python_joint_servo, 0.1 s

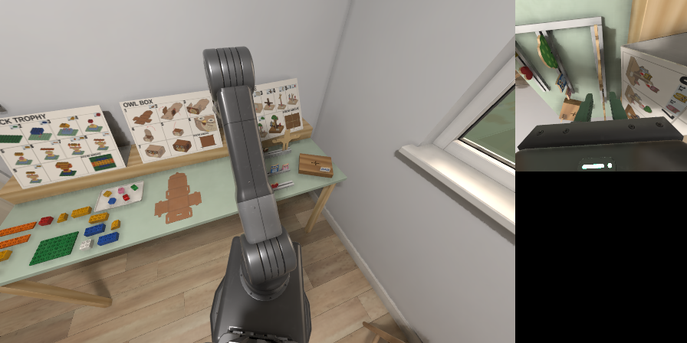R joints -24 47 72 -27 62 102, 660 100 177, 17 -37 -91, 91 42 0, 30. Torso joints 420. Base. Camera -89 9 711, 68 7 -73, 10 -100 0
arm.servo_j([-0.411, 0.829, 1.259, -0.474, 1.090, 1.778])
arm.gripper.move(0.030)
torso.move(0.420)
base.move(0.000, 0.000, 0.000)

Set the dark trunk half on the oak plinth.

arm.servo_j([-0.411, 0.842, 1.270, -0.480, 1.068, 1.789])
